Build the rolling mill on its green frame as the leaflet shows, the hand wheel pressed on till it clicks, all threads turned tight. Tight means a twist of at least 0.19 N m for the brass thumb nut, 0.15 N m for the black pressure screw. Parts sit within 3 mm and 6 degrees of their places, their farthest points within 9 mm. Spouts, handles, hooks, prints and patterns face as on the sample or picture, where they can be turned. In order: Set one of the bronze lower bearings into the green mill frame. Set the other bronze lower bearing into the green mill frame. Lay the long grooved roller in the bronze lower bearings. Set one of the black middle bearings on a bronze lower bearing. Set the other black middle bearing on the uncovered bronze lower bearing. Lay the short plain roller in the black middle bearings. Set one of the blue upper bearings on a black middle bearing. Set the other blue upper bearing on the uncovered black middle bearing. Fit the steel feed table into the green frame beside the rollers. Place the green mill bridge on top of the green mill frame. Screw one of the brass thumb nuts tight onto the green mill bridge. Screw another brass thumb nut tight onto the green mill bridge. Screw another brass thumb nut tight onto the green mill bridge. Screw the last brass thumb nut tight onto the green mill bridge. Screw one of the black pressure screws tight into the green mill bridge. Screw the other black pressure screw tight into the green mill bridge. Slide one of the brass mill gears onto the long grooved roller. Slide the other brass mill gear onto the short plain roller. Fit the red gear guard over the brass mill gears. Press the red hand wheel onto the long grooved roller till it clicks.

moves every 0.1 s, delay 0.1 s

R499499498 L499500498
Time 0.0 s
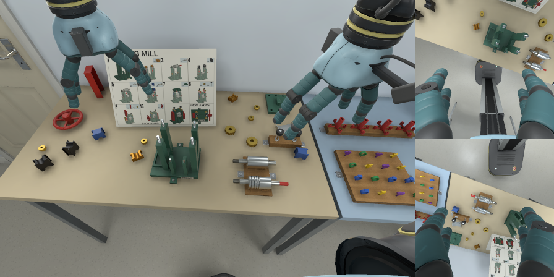C551 R549562313500600500404500471112t519434631i519566631m481566631r481434631e606503262 L456560330500600500596500529112t519566631i519434631m481434631r481566631e410517269

R499502498 L499502498
R500508498e499508501 L500508498e501508501
R500513499e499514501 L500513499e501514501
R500514499e499516501 L500514499e501516501
hold
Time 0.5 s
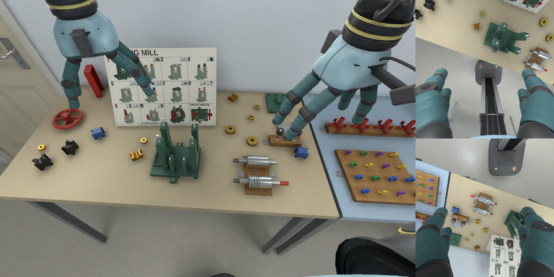C551 R549562313500600500404500471112t519434631i519566631m481566631r481434631e606503263 L456561330500600500596500529112t519566631i519434631m481434631r481566631e410517269

hold
L499501498
hold
hold
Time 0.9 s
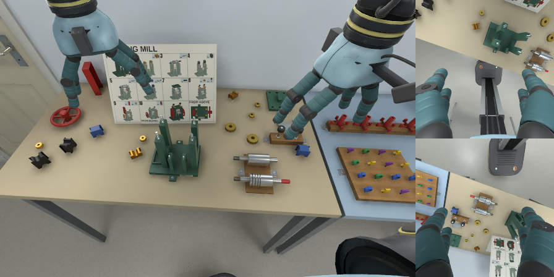C551 R549561313500600500404500471112t519434631i519566631m481566631r481434631e606503262 L456560330500600500596500529112t519566631i519434631m481434631r481566631e410517269

hold
R500500499
R505500501501498500500
R515502507502492501500e509510498
R530506514503484502500e518520495
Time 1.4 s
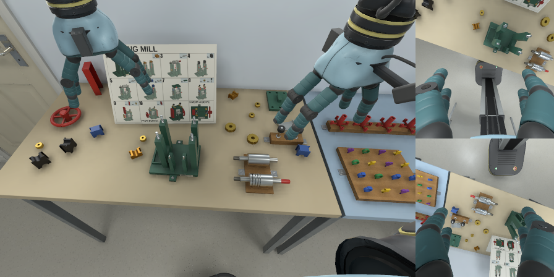C551 R550562314500600500405500470112t519434631i519566631m481566631r481434631e606503262 L456560330500600500596500529112t519566631i519434631m481434631r481566631e410517269

R545513520504475502500e527533495
R556523523504467501500e532544496
R558534523503459500500e533554501
R553545521501452498500e529558507
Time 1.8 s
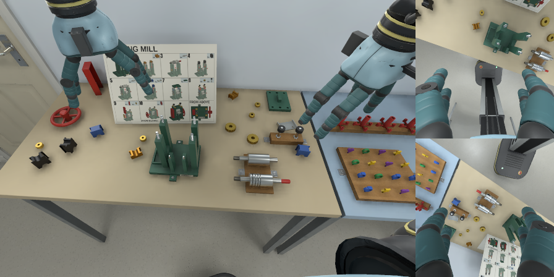C551 R563566321496600503416498446112t519434631i519566631m481566631r481434631e614512261 L456560330500600500596500529112t519566631i519434631m481434631r481566631e410517269

R541551518500449496500e523557513
R528550514499450495500e516552518
R516543511499457495500e510543519
R508532507499468495500e505531517
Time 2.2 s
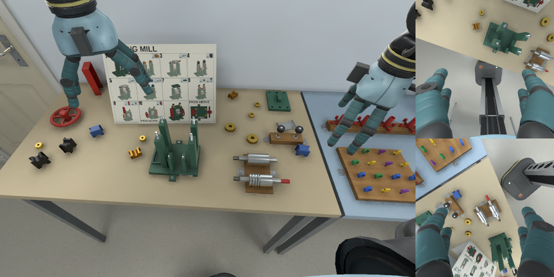C551 R576581327496600501455499411112t519434631i519566631m481566631r481434631e622530263 L456560330500600500596500529112t519566631i519434631m481434631r481566631e410517269

R503519503500480496500
hold
R500502499500496499500
hold
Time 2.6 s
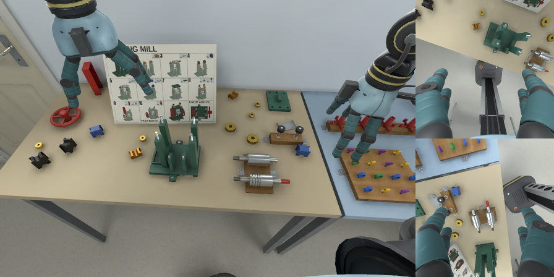C551 R578588328500600500477500403112t519434631i519566631m481566631r481434631e623537266 L456560330500600500596500529112t519566631i519434631m481434631r481566631e410517269

hold
hold
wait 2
R499499497
hold
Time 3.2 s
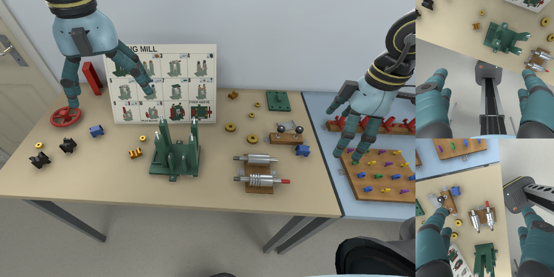C551 R578588329500600500477500403112t519434631i519566631m481566631r481434631e623537267 L456560330500600500596500529112t519566631i519434631m481434631r481566631e410517269

R499499497
hold
hold
L496513503501492497500t500498500i500502500m500502500r500497500
L491527507502483493500t500488500i500512500m500512500r500488500
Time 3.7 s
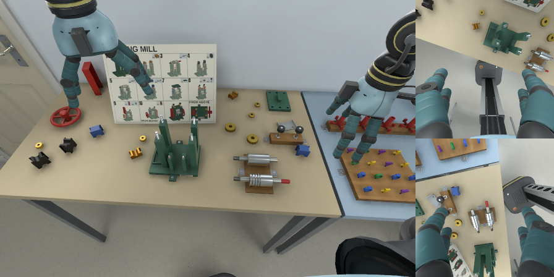C551 R578588328500600500477500403112t519434631i519566631m481566631r481434631e623537267 L456560330500600500596500529112t519566631i519434631m481434631r481566631e410517269

L486545513503472488500t500488500i500512500m500512500r500488500
L481557517504464485500t500489500i500511500m500511500r500489500
L479566520503459482500t500489500i500511500m500511500r500489500
L479569521502456481500t500489500i500511500m500511500r500489500
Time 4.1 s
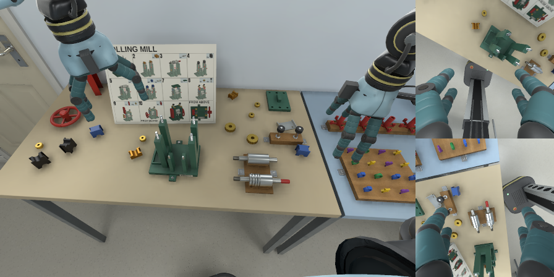C551 R578588328500600500477500403112t519434631i519566631m481566631r481434631e623537267 L453572334510599504585490551092t519554631i519446631m481445631r481554631e404523268

L479570521500456479500t500489500i500511500m500511500r500489500e476537493
L479570521498456479500t500489500i500511500m500511500r500489500e480537493
L479571521496457477500t500489500i500511500m500511500r500489500e484539495
L478571521494458477500t500489500i500511500m500511500r500489500
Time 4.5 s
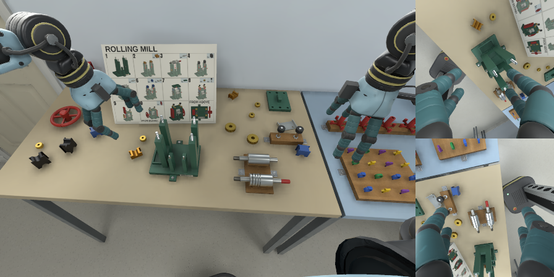C551 R578588328500600500477500403112t519434631i519566631m481566631r481434631e623537266 L447594341527595513549475584066t519540631i519458631m481458631r481542631e396534266

L478571522492459476500t500494500i500512500m500512500r500488500
L478571522491460475500t500495500i500505500m500505500r500495500
L478572522489460474500t500496500i500505500m500505500r500495500
L479571521488462473500t500490498i500513497m500513497r500488497
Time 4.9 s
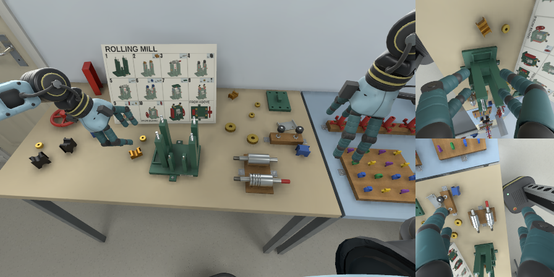C551 R578588328500600500477500403112t519434631i519566631m481566631r481434631e624537266 L441616348544588521501477597045t519530631i519470632m481470632r481530632e394548266

L481564518488467476500t500498499i500502499m500502499r500498499
L484553515490472480500t500501500i500500499m500500499r500500499
L489535509494481487500i500496501m500496501r500503501
Li500498501m500498501
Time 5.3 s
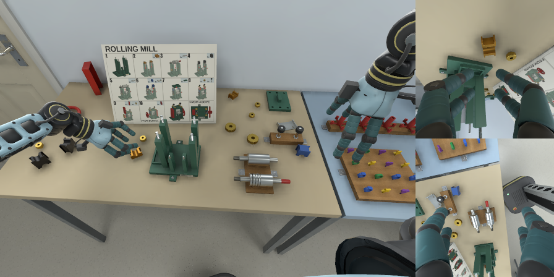C551 R578588328500600500477500403112t519434631i519566631m481566631r481434631e624537266 L435636355557577529461495592035t519526631i519475630m481475630r481525630e398565268

hold
hold
L500500499
hold
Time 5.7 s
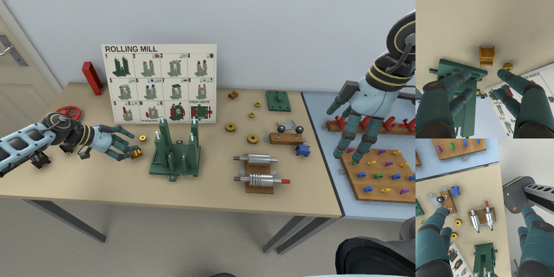C551 R578588328500600500477500403112t519434631i519566631m481566631r481434631e623537266 L434641356559574532452500588038t519527631i519473631m481473631r481527631e399569268

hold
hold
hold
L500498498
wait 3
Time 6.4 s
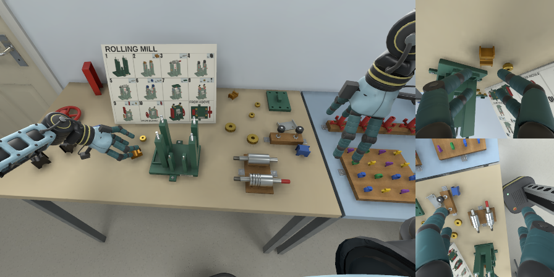C551 R578588328500600500477500403112t519434631i519566631m481566631r481434631e623537266 L434641356559574532452500588038t519527631i519473631m481473631r481527631e399569268

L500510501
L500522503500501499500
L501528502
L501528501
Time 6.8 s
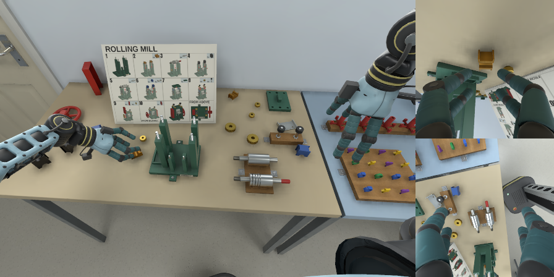C551 R578588328500600500477500403112t519434631i519566631m481566631r481434631e624537267 L434645357559574532453500588038t519527631i519473631m481473631r481527631e401571269

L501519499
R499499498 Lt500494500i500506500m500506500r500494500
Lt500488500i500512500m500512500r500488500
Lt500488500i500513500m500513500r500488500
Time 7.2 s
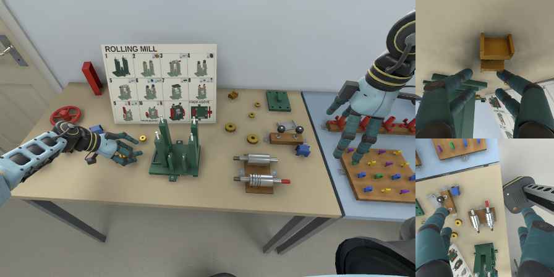C551 R578588328500600500477500403112t519434631i519566631m481566631r481434631e623537266 L434651357560574531453500588033t519524631i519475631m481475631r481524631e406576271

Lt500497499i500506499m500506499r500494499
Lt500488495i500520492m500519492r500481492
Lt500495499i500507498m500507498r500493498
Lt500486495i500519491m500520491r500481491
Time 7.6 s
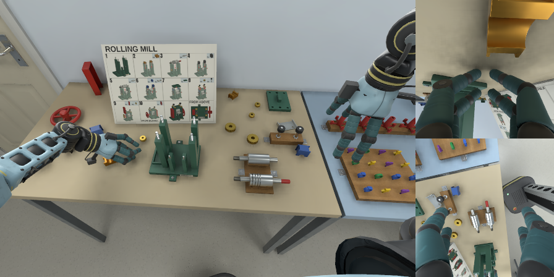C551 R578588328500600500477500403112t519434631i519566631m481566631r481434631e623537266 L434651357559574532453500588004t519512629i519491628m481491628r481509628e407576271

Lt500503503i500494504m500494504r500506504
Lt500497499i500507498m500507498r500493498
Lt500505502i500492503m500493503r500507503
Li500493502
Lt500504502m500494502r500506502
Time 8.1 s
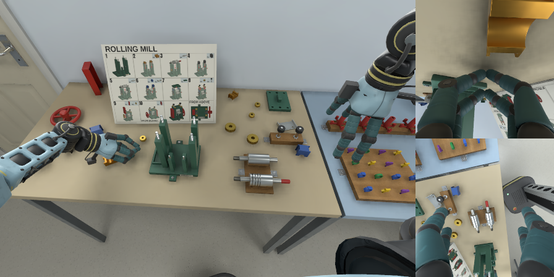C551 R578588328500600500477500403112t519434631i519566631m481566631r481434631e623537266 L434651357559574532453500588000t519509629i519494628m481493629r481507629e407576271

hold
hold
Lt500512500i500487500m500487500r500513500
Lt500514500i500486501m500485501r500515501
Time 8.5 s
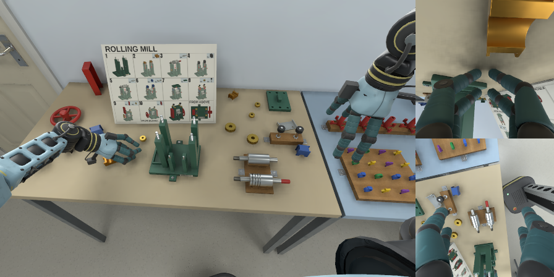C551 R578588328500600500477500403112t519434631i519566631m481566631r481434631e623537266 L434651357559574532453500588011t519514631i519487631m481487631r481513631e407576271

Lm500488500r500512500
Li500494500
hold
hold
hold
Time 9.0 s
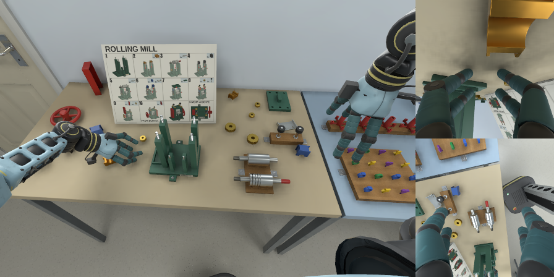C551 R578588328500600500477500403112t519434631i519566631m481566631r481434631e623537266 L434651357559574532453500588038t519527631i519473631m481473631r481527631e407576271

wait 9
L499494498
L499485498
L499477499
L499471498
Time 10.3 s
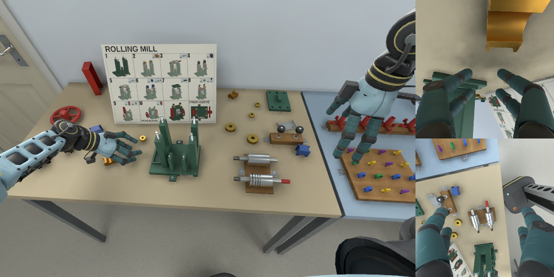C551 R578588328500600500477500403112t519434631i519566631m481566631r481434631e623537266 L434648357559574532453500588038t519527631i519473631m481473631r481527631e405575271

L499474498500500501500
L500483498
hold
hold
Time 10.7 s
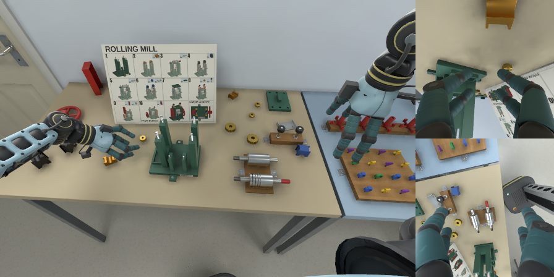C551 R578588328500600500477500403112t519434631i519566631m481566631r481434631e624537267 L434641357558575532453500588038t519527631i519473631m481473631r481527631e401570269

hold
hold
L479499491499501502500
L459499483497502504500
L442499476496502506500
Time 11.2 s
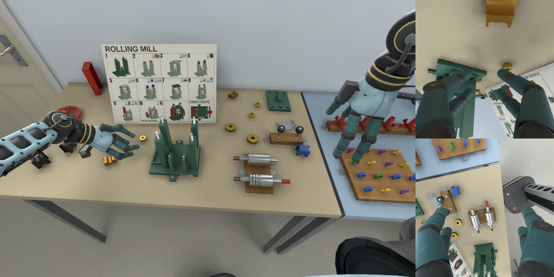C551 R578588328500600500477500403112t519434631i519566631m481566631r481434631e623537266 L433641357558575531453500588038t519527631i519473631m481473631r481527631e400570269

L440499475496503507500
L455499480
L474499488
hold
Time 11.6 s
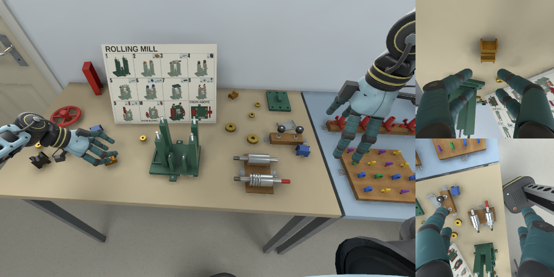C551 R578588328500600500477500403112t519434631i519566631m481566631r481434631e624537267 L416641350554580527455500589038t519527631i519473631m481473631r481527631e395568265

L497499498499500501500
hold
hold
hold
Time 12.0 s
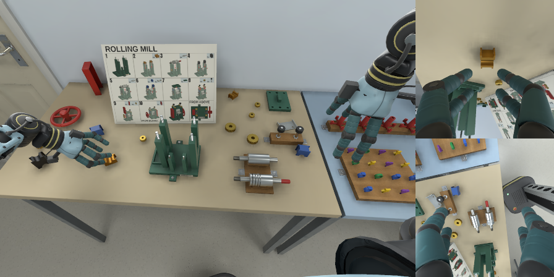C551 R578588328500600500477500403112t519434631i519566631m481566631r481434631e623537266 L413641349553581526456500590038t519527631i519473631m481473631r481527631e395567264

L501511501
L502522503
L502529503
L501528502501500501500
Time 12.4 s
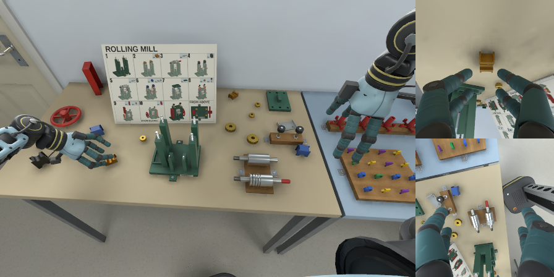C551 R578588328500600500477500403112t519434631i519566631m481566631r481434631e624537267 L413645350553581526456501590038t519527631i519473631m481473631r481527631e397569266

L500520499
Lt500494500i500506500m500506500r500494500
Lt500488500i500512500m500512500r500488500
Lt500488500i500512500m500512500r500488500
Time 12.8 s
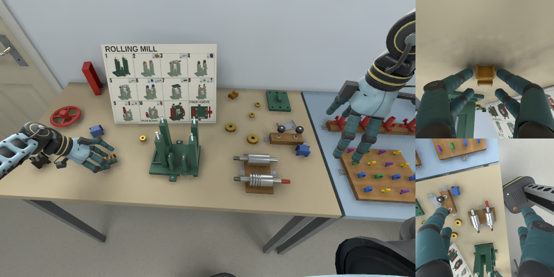C551 R578588328500600500477500403112t519434631i519566631m481566631r481434631e624537266 L413651350553581526456500590032t519524631i519476631m481476631r481524631e401574268

Lt500497499i500504499m500504499r500496499
Lt500490495i500517493m500515493r500486494
Lt500480489i500532482m500528484r500473484
Lt500473486i500539475m500534478r500466478
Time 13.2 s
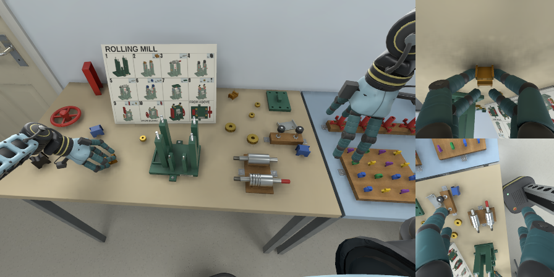C551 R578588328500600500477500403112t519434631i519566631m481566631r481434631e623537267 L413651350552581526456500590022t519519630i519481631m481489628r481511628e402574268

Lt500475487m500523484r500476484
Lt500473486i500541474m500524483r500475483
hold
Lt500473487
hold
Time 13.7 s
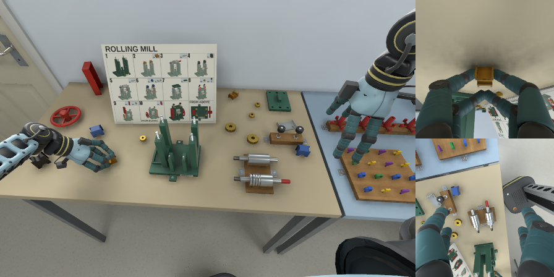C551 R578588328500600500477500403112t519434631i519566631m481566631r481434631e624537266 L413651350552581526456500590020t519517630i519481631m481495625r481505626e402574268

hold
L500491499
L500482499
L500468499
L500455498e479471493
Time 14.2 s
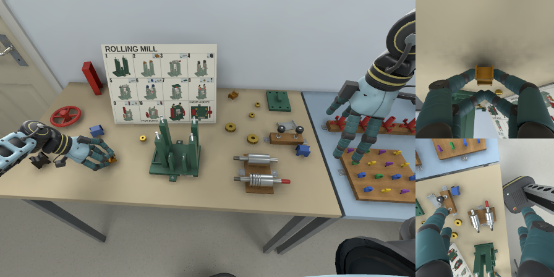C551 R578588328500600500477500403112t519434631i519566631m481566631r481434631e624537266 L413649350552581526456500590020t519517630i519481631m481495625r481505626e400573267

L500441498
L500430498
L500423498
L500419498
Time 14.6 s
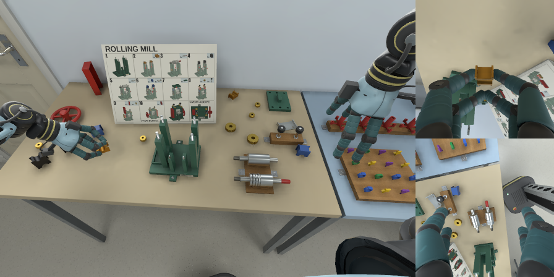C551 R578588328500600500477500403112t519434631i519566631m481566631r481434631e624537266 L413630350552581527455499589020t519517630i519481631m481495625r481505626e393562264

L499418498
L499418498
L499418498
L500420498
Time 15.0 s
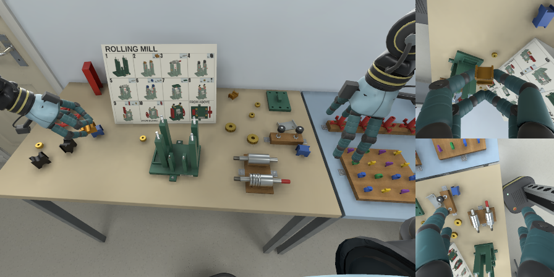C551 R578588328500600500477500403112t519434631i519566631m481566631r481434631e624537266 L413605350552581527455499589020t519517630i519481631m481495625r481505626e389550260

L500428498
L500440499
L500460499
hold
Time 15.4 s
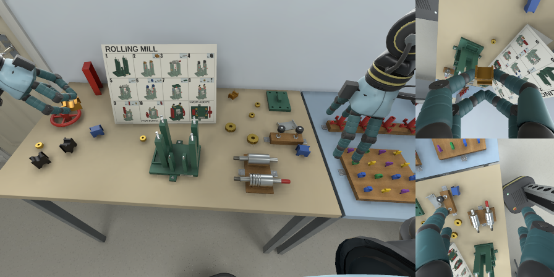C551 R578588328500600500477500403112t519434631i519566631m481566631r481434631e624537267 L413583350552581527455499590020t519517630i519481631m481495625r481505626e388542259

hold
hold
hold
hold
B501501498
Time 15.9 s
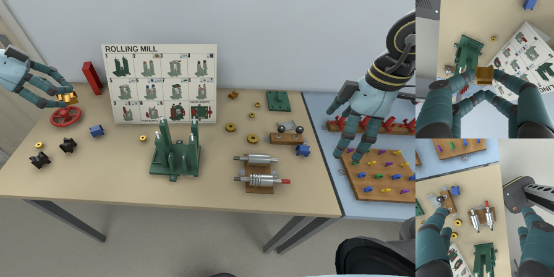C551 R578588328500600500477500403112t519434631i519566631m481566631r481434631e624537266 L413580350552581526456500590020t519517630i519481631m481495625r481505626e389540259

B503503490
B506506480
B510509469
B514512459
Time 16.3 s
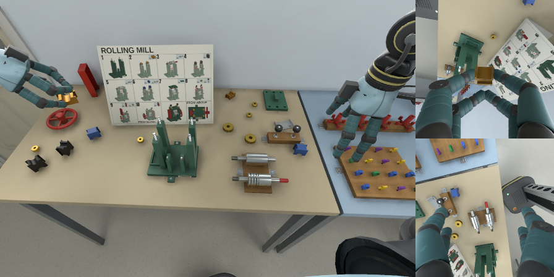C551 R578588328500600500477500403112t519434631i519566631m481566631r481434631e623537267 L413580350552581526456499590020t519517630i519481631m481495625r481505626e389540259

B517515449
Lt500474488i500541473 B520517442
B522519435
B524521429
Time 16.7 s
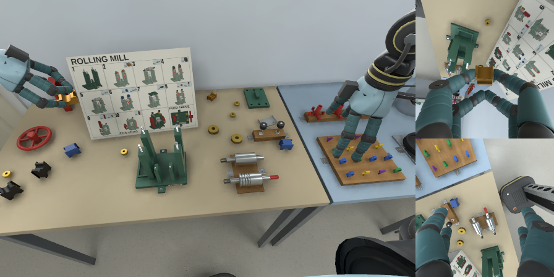C551 R578588328500600500477500403112t519434631i519566631m481566631r481434631e624537267 L413580350552581526456500590020t519517630i519482630m481495625r481505626e389540259

B526522425
B527522422
L500499499 B527522420
B527522420
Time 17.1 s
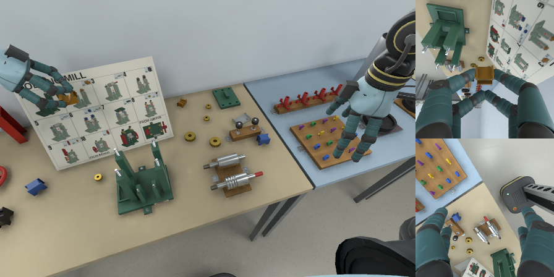C551 R578588328500600500477500403112t519434631i519566631m481566631r481434631e624537267 L413580350552581526456500590020t519518630i519482630m481495625r481505626e389540259

B527522423
B525521426
B523520430
B522519436
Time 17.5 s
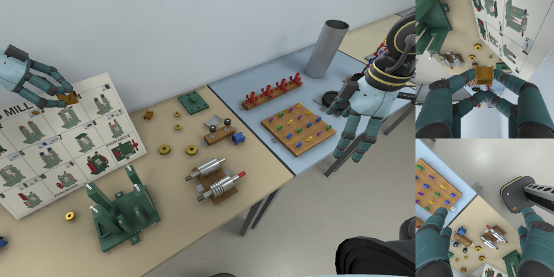C551 R578588328500600500477500403112t519434631i519566631m481566631r481434631e624537266 L413580350552581526456500590020t519518630i519482630m481495625r481505626e389540259

B519517443
B516514451
B513511461
B510509471
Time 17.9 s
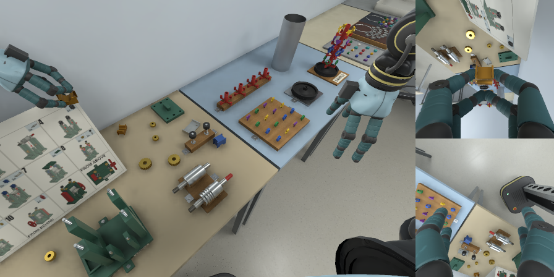C551 R578588328500600500477500403112t519434631i519566631m481566631r481434631e624537266 L413580350552581526456500590020t519518630i519482630m481495625r481505626e389540259

B506506481
hold
hold
hold
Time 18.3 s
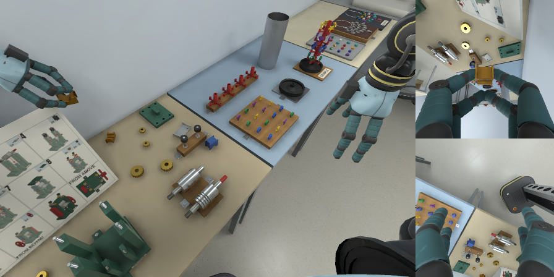C551 R578588328500600500477500403112t519434631i519566631m481566631r481434631e624537266 L413580350552581526456500590020t519518630i519482630m481495625r481505626e389540258

hold
hold
hold
hold
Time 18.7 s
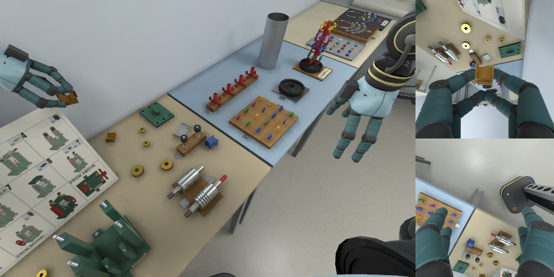C551 R578588328500600500477500403112t519434631i519566631m481566631r481434631e623537267 L413580350552581526456500590020t519518630i519482630m481495625r481505626e389540259

hold
hold
L503502485501506501500
L505505470502512502500
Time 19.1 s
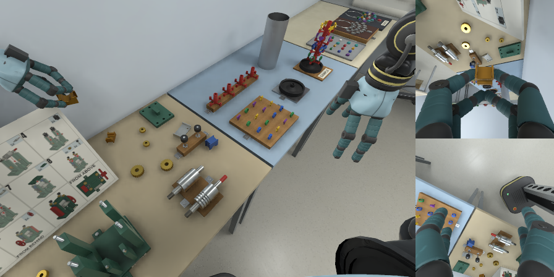C551 R578588328500600500477500403112t519434631i519566631m481566631r481434631e624537266 L413580350552581526456500590020t519518630i519482630m481495625r481505626e389540259

L509508451503519503500
L511508436504525503500i500541472
L513508427504529503500
L513508424504531502500
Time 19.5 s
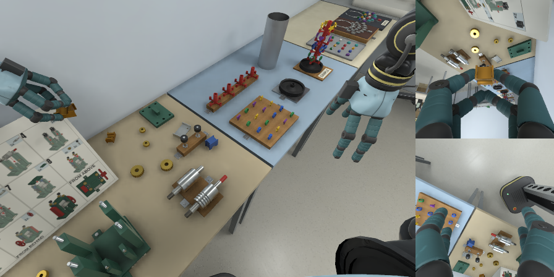C551 R578588328500600500477500403112t519434631i519566631m481566631r481434631e624537266 L416582338554582520471496596020t519518630i519482630m481495625r481505626e384541250

L514508423504532502500
L514508423504532502500
L515510423504532501500
L515512423504532501500
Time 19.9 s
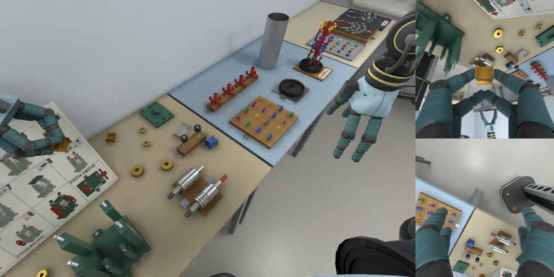C551 R578588328500600500477500403112t519434631i519566631m481566631r481434631e624537267 L420585315555583506504490599020t519518630i519482630m481495625r481505626e378544236

L514516424504532500500
L514520425503532498500
L514525427503532497500
L513530430503531495500
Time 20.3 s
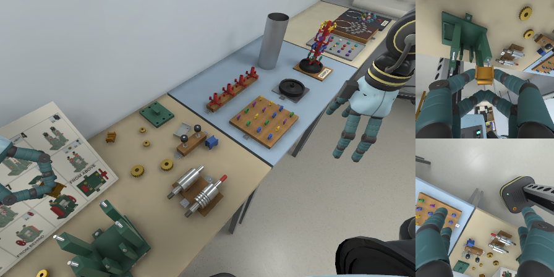C551 R578588328500600500477500403112t519434631i519566631m481566631r481434631e624537267 L425590291554584492537485592020t519518630i519482630m481495625r481505626e376548221

L511534440503527495500
L509536453502521496500
L506533470501514497500
L503527484
